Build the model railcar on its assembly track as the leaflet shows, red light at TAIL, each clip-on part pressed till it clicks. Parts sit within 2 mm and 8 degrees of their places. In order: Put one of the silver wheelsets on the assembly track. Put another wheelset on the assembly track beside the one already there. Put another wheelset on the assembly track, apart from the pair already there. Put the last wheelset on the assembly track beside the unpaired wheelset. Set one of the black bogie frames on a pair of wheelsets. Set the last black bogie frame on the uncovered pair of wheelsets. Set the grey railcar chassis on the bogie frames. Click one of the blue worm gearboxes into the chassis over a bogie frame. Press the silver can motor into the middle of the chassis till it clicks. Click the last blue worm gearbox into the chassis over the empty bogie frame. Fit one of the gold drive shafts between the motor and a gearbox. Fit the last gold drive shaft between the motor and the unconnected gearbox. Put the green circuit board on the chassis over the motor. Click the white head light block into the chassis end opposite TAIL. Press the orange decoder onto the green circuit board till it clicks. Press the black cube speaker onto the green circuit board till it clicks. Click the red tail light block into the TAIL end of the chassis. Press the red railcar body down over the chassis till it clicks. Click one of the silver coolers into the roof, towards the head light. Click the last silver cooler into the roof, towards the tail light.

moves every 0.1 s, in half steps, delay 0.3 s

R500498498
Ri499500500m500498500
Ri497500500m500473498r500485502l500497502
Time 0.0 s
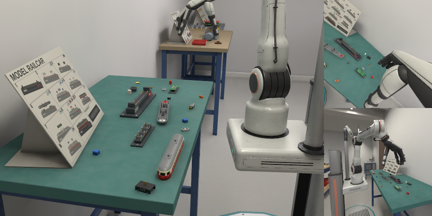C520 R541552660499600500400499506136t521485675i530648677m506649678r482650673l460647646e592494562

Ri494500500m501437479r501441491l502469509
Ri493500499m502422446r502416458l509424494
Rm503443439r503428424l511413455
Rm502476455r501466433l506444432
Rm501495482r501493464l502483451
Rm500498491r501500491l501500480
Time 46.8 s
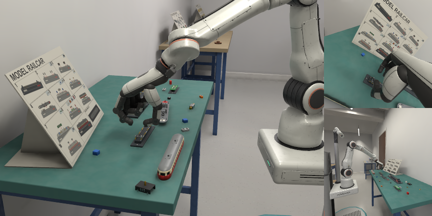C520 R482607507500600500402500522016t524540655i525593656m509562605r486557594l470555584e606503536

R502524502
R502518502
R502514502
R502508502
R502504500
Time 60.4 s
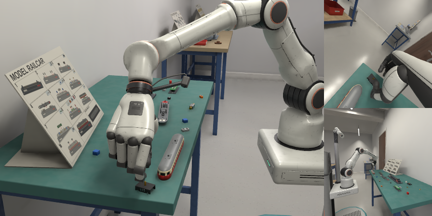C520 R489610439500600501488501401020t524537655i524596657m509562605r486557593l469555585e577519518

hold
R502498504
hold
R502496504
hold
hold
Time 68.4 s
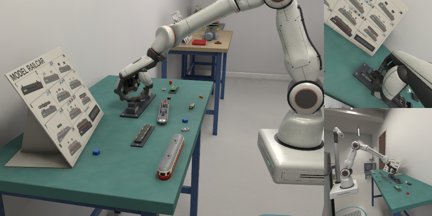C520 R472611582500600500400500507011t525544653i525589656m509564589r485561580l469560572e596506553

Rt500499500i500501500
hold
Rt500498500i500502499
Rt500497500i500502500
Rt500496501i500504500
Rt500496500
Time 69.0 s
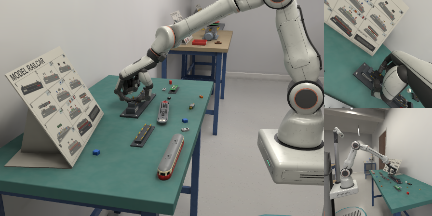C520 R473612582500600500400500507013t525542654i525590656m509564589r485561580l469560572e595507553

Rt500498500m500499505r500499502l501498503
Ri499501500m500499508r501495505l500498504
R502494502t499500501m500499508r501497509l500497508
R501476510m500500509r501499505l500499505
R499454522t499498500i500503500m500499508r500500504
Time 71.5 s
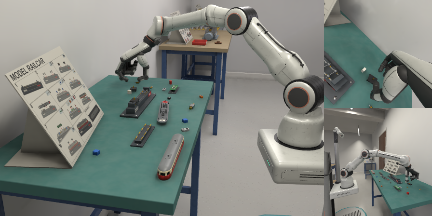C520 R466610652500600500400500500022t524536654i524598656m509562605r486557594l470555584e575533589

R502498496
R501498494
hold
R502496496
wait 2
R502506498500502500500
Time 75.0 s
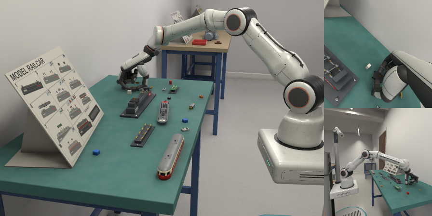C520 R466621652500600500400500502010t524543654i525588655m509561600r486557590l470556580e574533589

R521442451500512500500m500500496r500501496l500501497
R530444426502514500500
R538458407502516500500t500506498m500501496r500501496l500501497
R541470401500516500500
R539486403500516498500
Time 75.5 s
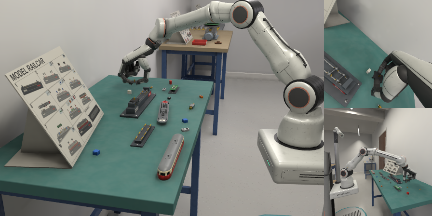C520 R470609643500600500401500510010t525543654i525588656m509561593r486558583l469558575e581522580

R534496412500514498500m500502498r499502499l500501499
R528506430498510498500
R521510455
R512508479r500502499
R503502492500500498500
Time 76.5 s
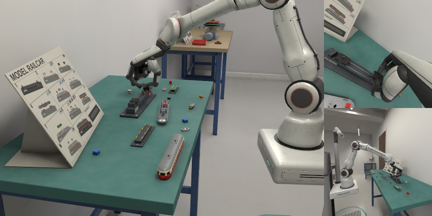C520 R480607616500600500403500525011t524543654i525588656m509564589r486561579l469560572e596508561

hold
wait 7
R504512500
R504524498500498500500
R502524498
R502512500
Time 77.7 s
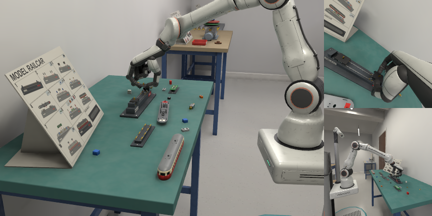C520 R480607617500600500403500525011t524543654i525588656m509564589r486561579l469560572e596508561

R502506500
R502504500
hold
hold
Rt501504499i500495499
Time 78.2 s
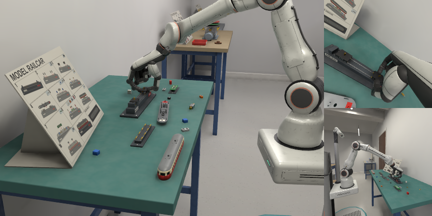C520 R481612616500600500403500524011t524543654i525588656m509564589r486561579l469560572e595508562

Rt500501500i500498500
Rt500499500i500501500
Rt500499500
Rt500498500i500502500
Rt500498500i500503500
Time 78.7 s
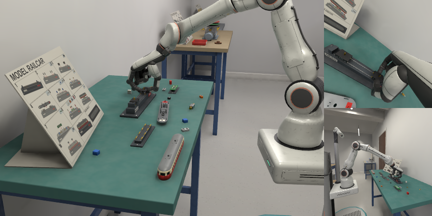C520 R481612616500600500403500524012t524542655i525588657m509564589r486561579l469560572e595508562

Rt499495501i499506500m500499503r500499502l500499502
Rt500496500m500499508r500500505l500500504
Rt500498500m500497511r500499506l500498505
Rm500498510r500495507l502497508
Rm500500508r500496506l501498505
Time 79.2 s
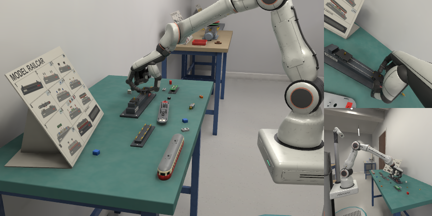C520 R481612616500600500403500524019t524538655i524594656m509563592r486561582l468559574e595509562

R502492500m500501505r500498506l500500504
R502482498r500501505l500500502
R507466489500498500500m500500502r500500503l501500502
R513456476500496500500t500498500i500503500r500500502
R525452453500492500500t499495500i499506500l501499501
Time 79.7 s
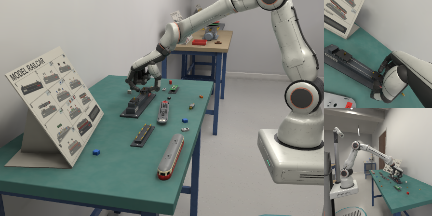C520 R481611616500600500403500524020t524537655i524595656m509562604r486557591l469557582e595508562

R538456427500490500500l500499501
R546468412500490500500l500499501
R549482404498490498500
R548496404498488498500
R548506406498488498500
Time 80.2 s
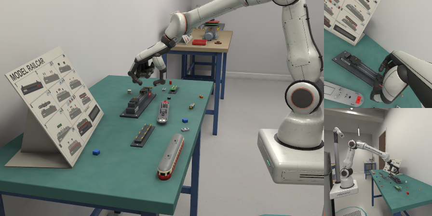C520 R487601604499600501402499518027t523533655i523601656m509562605r486557593l470556584e604504555

R546520410498490498500
R540532423498490498500
R528536448498492498500
R515532474
R505520489
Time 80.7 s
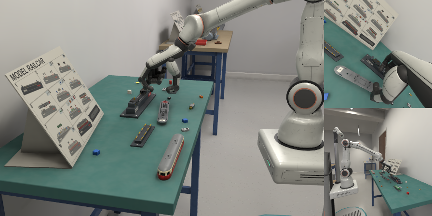C520 R499602580499600501400499509027t523533655i523601656m509562605r486557593l469556584e621501544

hold
hold
hold
R502516500
R502530500
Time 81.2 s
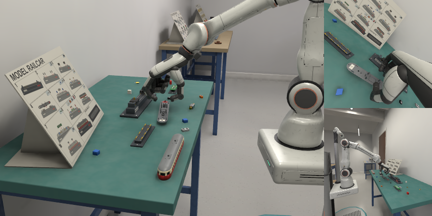C520 R502608574500600500400500506027t523533655i523601656m509562605r486557594l469556584e623501543

R500538500
R502536500
R502532500
R502526502500500500500
R502518500
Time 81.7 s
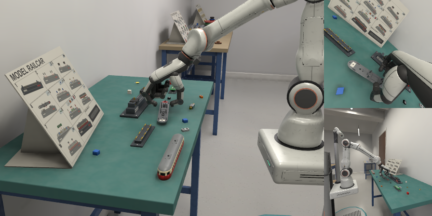C520 R502614574500600500400500506027t523533655i523601656m509562605r486557594l469556584e621501544

R502514500
R502510500
R500506500
hold
hold
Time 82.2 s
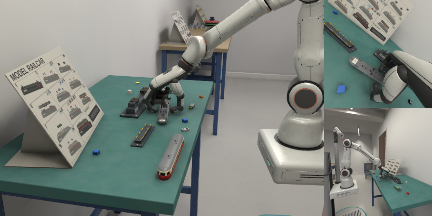C520 R502620574500600500400500506027t523533655i523601656m509562605r486557594l469556584e617501546

Rt501506500i500498501
Rt501508500i500496501
hold
Rt500499500i501495500
Ri501495500
Ri500499500
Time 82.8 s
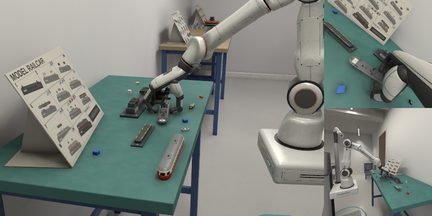C520 R502621574500600500400500506022t524537655i524599656m509562605r486557594l469556584e617501546

Rt500502499i500499499m500500498r500500499l501500499
Rt500505498i500497498m500499495r500500496l501501496
Rt500506498
R502492500t501506499i501495499m500500495r500500496l501501496
R500482502m500500495r500500496l501501497
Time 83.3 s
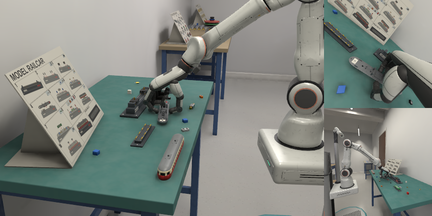C520 R502621574500600500400500506020t524537654i524595656m509562604r486557593l470556584e617501546

R496464504500502500500i501495499r500500496l501501497
R489448511500506500500i501494498m500500496r500501496l500501497
R471436529500508500500t500505498m500500496r500501496l500500497
R453436548500510500500t500506498m500500496r500501496l500501497
R437448562500512500500m500500496r499501496l500501497
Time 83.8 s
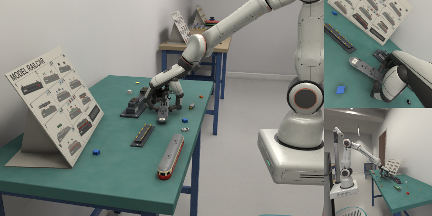C520 R501616575500600500400500507017t524539655i524594656m509561597r486557586l470558578e619501545

R431464568500512500500
R429480570500512500500m500502498r499502498l500501498
R435492566502510502500
R451502550502506502500
R469508532502504502500m500501499r500502499
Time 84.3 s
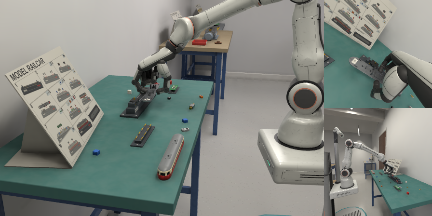C520 R488603587501600499401501516017t524539655i525594656m509561591r486558581l469559573e610502549

R487506513
R498500502
hold
hold
R500498500500500502500
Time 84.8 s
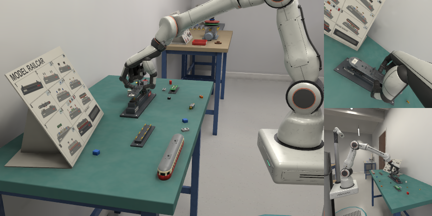C520 R477604599501600499402502522018t524539655i525594656m509564590r486561580l469560572e598506555

R502496500
hold
hold
hold
R504506500500502500500
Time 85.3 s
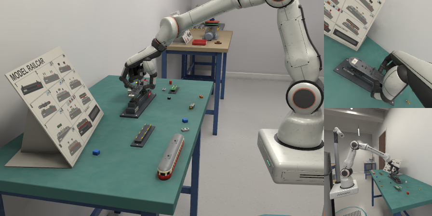C520 R477604599500600500402500522018t524539655i525594656m509564589r486561580l469560572e598506555

R504516500
R504522500500502500500
R504522500
R504518498
R502512500
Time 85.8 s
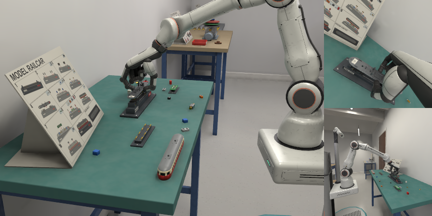C520 R477607599500600500403500523018t524539655i525594656m509564589r486561580l469560572e598506555

R500504500
R502502500
hold
R502498500
hold
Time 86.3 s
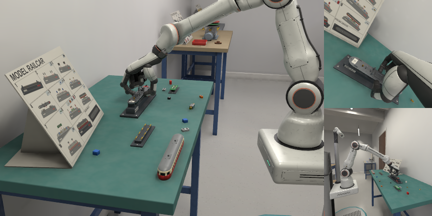C520 R477611599500600500403500523018t524539655i525594656m509564589r486561580l469560572e597507556

hold
hold
hold
hold
hold
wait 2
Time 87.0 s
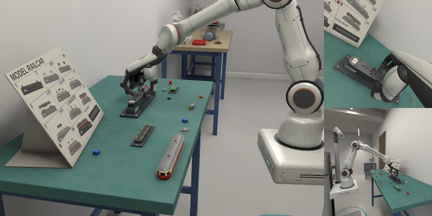C520 R477611599500600500403500523018t524539655i525594656m509564589r486561580l469560572e596507556

hold
R502500500t501504499i501495499
Rt500502500i500498500
Rt500499500i500501500
hold
Rt500498500i500502500
Rt500498500i500502500
Rt499495501i499505500m500500502r500499501l500499501
Rt499496500m500499508r500499502l501498505
Rm500499508r500497509l500498504
Rm500500509r500497507l501498508
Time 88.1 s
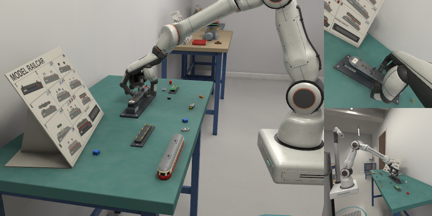C520 R477612599500600500403500523022t524536655i524596656m509564589r486561580l469560572e596507556

Rm500499508r500496506l500499505
Rm500499507r500498504l500500504
R502494498r500500503l500500502
R501476494r500500503l501500502
R498454486500502500500r500501502l501500502
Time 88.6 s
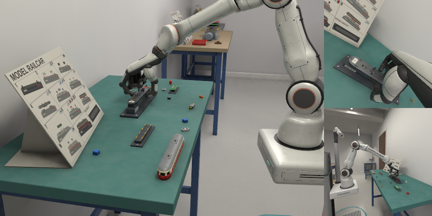C520 R477612599500600500403500523027t523533655i523600656m509563601r486557588l469556580e596507556

R494436464r500501502l501500502
R487430439500504500500t501504500i500498500m500500501r500501502l501499502
R483438417500504500500t502510500i501492500
R479450408500504500500t501512500i501488501
R479460400500504500500t500501500i500499500
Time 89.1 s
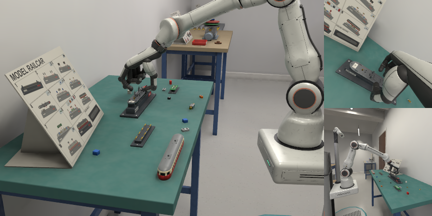C520 R476601593500600500403500525027t523533655i523600656m509562605r486557593l470557584e601505552

R478468396500504500500t500502499i500499499m500500497r500501497l500500497
R478476396t500498500i500497500m499500500r499500500l500499500
R476482394498502500500t500502500i500495500r500500501
R478488394498504500500t500503500i500496500l500500502
R478492394498504500500t500502499l500501500
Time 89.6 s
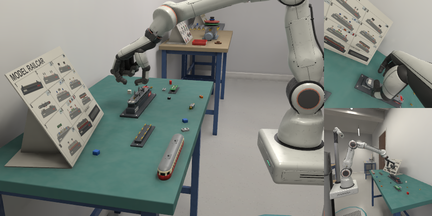C520 R470590567500600501404500529015t524541654i524594656m509562604r486557592l470556583e603504546

R478494394498504500500t501503499i501497499m500501498r500501497l500501498
R476498396500504500500t500502500i500498500m500501501r499500500l501500500
R478504394500504500500t501500500i500498499m500501500r499500500l501500500
R478508394t500499501i500499500m500500502r500500502
R478512394498502500500t500499500r501500500
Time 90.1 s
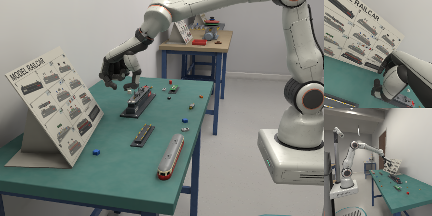C520 R464587541500600500406500533010t524544654i525589656m508561605r486557593l469556584e599505541

R478518398498504500500t500503499i501496499m500500498r500500498l500500498
R478526398498504500500t500501500i499500500m500500501r499500500l500500501
R479534402498504500500m500500501r500500501l500500501
R482544415i499502501
R486554429498502502500
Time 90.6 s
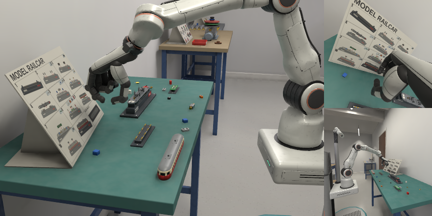C520 R458590512500600500407500537008t525545654i525588656m509562605r486557593l470556584e588509532

R493550457498502502500
R498542480
R502522496
hold
hold
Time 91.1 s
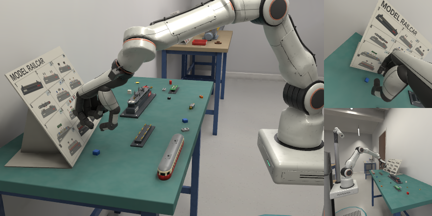C520 R453604490501600500408500540008t525545655i525589657m509561605r486557594l470556585e577518522

hold
hold
hold
hold
R500496504
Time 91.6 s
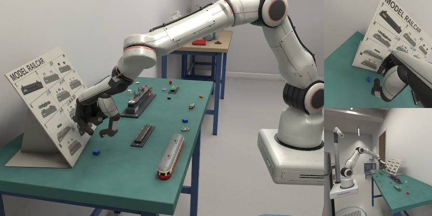C520 R453606490500600500408500540008t525545655i525589657m509561605r486557594l470556585e577518522

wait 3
R499512494
R497526488
R497534490
R500534498
R502532502
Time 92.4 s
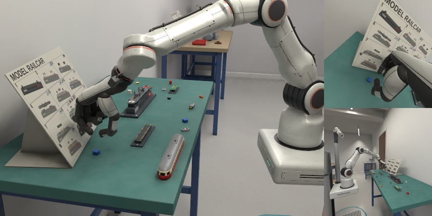C520 R452607489500600500408500540008t525545655i525589657m509561605r486557594l470556585e577518522

R502524502
R502516502
R502512502
R502508502
R502504502
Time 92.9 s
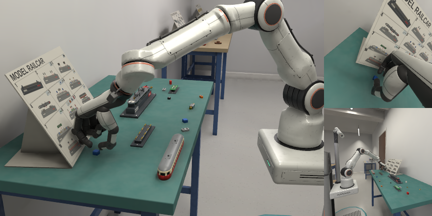C520 R452617488500600500408500540008t525545655i525589657m509561605r486557594l470556585e574521520

hold
hold
hold
Rt500503500i501497499
Rt500505500i501494500
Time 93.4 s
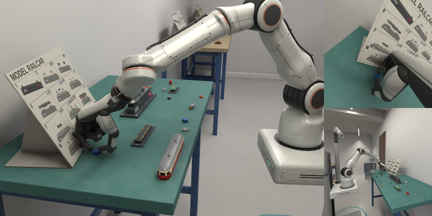C520 R452619488500600500408500540008t525545655i525589657m509561605r486557594l470556585e574521520

hold
Rt499503500i500495500
Rt499502500i500495500
Rt500502500i501495500
Rt500499499i500499499
Rt501501498i501497497m500500498r500500498l500500498
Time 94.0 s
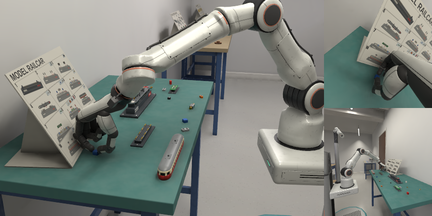C520 R452619488500600500408500540000t524550655i526582657m509561605r486557594l470556585e574521520

Rt501504497i501496496m500499495r500500496l501500496
Rt501504498i500497498r500500496
R502496502t500505499i500496499m500500495r500500496l501501496
R500490502t500506498m500500495r500500496l501501496
R502482504t501506498i501495498r500500496
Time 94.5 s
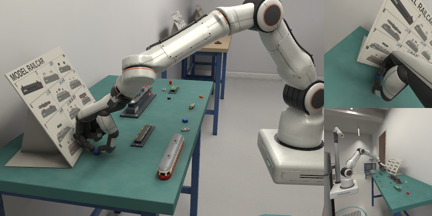C520 R452619488500600500408500540000t525549654i526581656m509561602r486557591l470556582e574521520

R504468514500498500500t501507497i501494497m500500496r499501496l500501497
R507456527m500500496r499501496l500501497
R514452553500498500500
R521454578500496500500m500501496r500501496l500501497
R523462596500496500500
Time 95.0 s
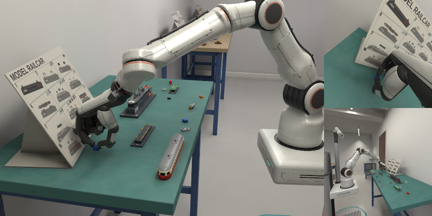C520 R452613491500600500408500539000t524550654i526581657m509561595r486558585l470558576e576519522

R523470600500496500500
R526478602500496500500m500502498r500502498l500501498
R526482606500494498500
R526484606
R526486606500496500500r499502499
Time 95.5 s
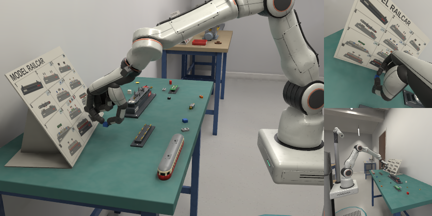C520 R458604515499600500406499535001t524550654i526581657m509562590r486559581l469559573e587510533

R528488606500496500500
R526490606502496500500
R526494604502496500500
R526496606502496500500
R526496604502496500500
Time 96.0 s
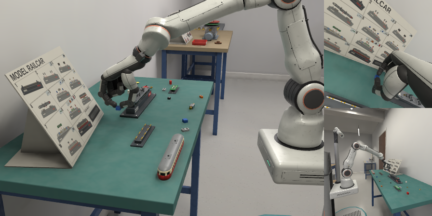C520 R464601543500600499405500530001t524550654i526581657m509564589r486561579l469560572e596506542

R526498602
R525500598502498500500
R522504588502496500500
R518506568
R513508543
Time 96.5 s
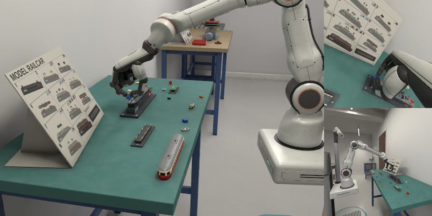C520 R470601571500600500404500527001t524550654i526581657m509564589r486561579l469560572e600505548

R506504521
hold
hold
hold
R502498500500500500500
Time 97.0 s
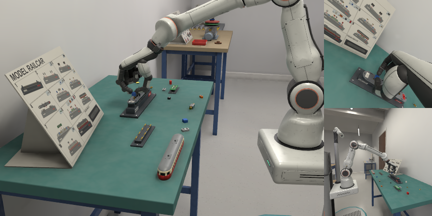C520 R473603582500600500403500525001t524550654i526581657m509564589r486561579l469560572e600505550

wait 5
R502502498
R502508498498500500500
R502512498
R502512500
R502508500
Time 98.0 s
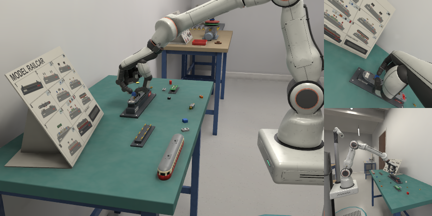C520 R473603582500600500403500525001t524550654i526581657m509564589r486561579l469560572e600505550

R502506500
hold
hold
hold
hold
